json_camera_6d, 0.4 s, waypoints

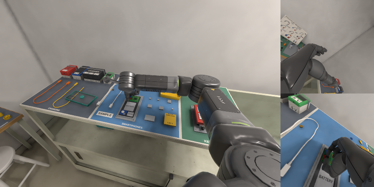R -65 28 685, -11 74 66, 24 -63 74, 3, tips 18 33 107, 19 57 109, 6 45 64, -10 43 57, -22 41 52. L -565 35 104, 9 -62 78, 100 9 -4, 96, tips 15 12 123, 21 -106 124, 4 -106 125, -13 -107 122, -28 -104 102. Base. Head -32 39. Camera 469, 0 -78 -63
{"right": {"position": [-0.065, 0.028, 0.685], "rotation": [-0.966, -0.238, 0.105, 0.235, -0.627, 0.743], "gripper": 0.003, "thumb": [0.018, 0.033, 0.107], "index": [0.019, 0.057, 0.109], "middle": [0.006, 0.045, 0.064], "ring": [-0.010, 0.043, 0.057], "little": [-0.022, 0.041, 0.052]}, "left": {"position": [-0.565, 0.035, 0.104], "rotation": [0.047, -0.779, -0.625, 0.995, 0.090, -0.038], "gripper": 0.096, "thumb": [0.015, 0.012, 0.123], "index": [0.021, -0.106, 0.124], "middle": [0.004, -0.106, 0.125], "ring": [-0.013, -0.107, 0.122], "little": [-0.028, -0.104, 0.102]}, "base": [0.000, 0.000, 0.000], "head": [-0.551, 0.675]}

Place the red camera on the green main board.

{"right": {"position": [-0.066, 0.039, 0.693], "rotation": [-0.964, -0.250, 0.087, 0.229, -0.624, 0.747], "gripper": 0.000, "thumb": [0.018, 0.035, 0.105], "index": [0.019, 0.053, 0.106], "middle": [0.006, 0.045, 0.064], "ring": [-0.010, 0.043, 0.057], "little": [-0.021, 0.040, 0.053]}, "left": {"position": [-0.565, 0.035, 0.103], "rotation": [0.048, -0.779, -0.625, 0.995, 0.092, -0.037], "gripper": 0.096, "thumb": [0.015, 0.012, 0.123], "index": [0.021, -0.106, 0.124], "middle": [0.004, -0.106, 0.125], "ring": [-0.013, -0.107, 0.122], "little": [-0.028, -0.104, 0.102]}, "base": [0.000, 0.000, 0.000], "head": [-0.550, 0.675]}
